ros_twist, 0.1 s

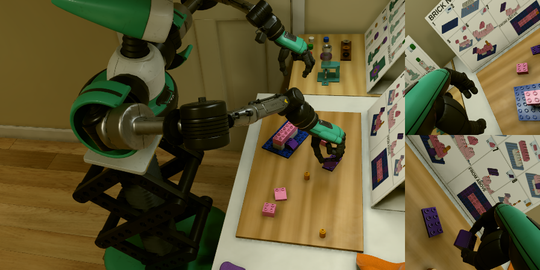R 581 -21 851, 5 -17 -98, 97 24 1, 14, tips 15 27 124, 15 67 125, 7 43 70, -10 40 62, -21 40 56. L 462 265 941, 1 -1 -100, -100 0 -1, 45, tips 15 -17 124, 24 -76 125, 7 -77 125, -10 -40 66, -21 -40 59. Base. Camera 578 -957 1743, -27 72 -64, 96 24 -14

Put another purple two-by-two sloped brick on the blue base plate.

right_twist: {linear: {x: -0.202, y: 0.168, z: 0.019}, angular: {x: 0.02, y: 0.07, z: 1.00}}
right_gripper: {position: 0.000}
right_thumb: {thumb_x: 0.000, thumb_y: 0.000, thumb_z: 0.000}
right_index: {index_x: 0.000, index_y: 0.000, index_z: 0.000}
right_middle: {middle_x: 0.001, middle_y: 0.000, middle_z: -0.017}
right_ring: {ring_x: 0.001, ring_y: 0.000, ring_z: -0.016}
right_little: {little_x: 0.000, little_y: 0.000, little_z: 0.000}
left_twist: {linear: {x: 0.000, y: 0.000, z: 0.000}, angular: {x: 0.00, y: 0.00, z: 0.00}}
left_gripper: {position: 0.044}
left_thumb: {thumb_x: 0.000, thumb_y: 0.000, thumb_z: 0.000}
left_index: {index_x: 0.000, index_y: 0.000, index_z: 0.000}
left_middle: {middle_x: 0.000, middle_y: 0.000, middle_z: 0.000}
left_ring: {ring_x: 0.000, ring_y: 0.000, ring_z: 0.000}
left_little: {little_x: 0.000, little_y: 0.000, little_z: 0.000}
cmd_vel: {linear: {x: 0.000, y: 0.000}, angular: {z: 0.00}}
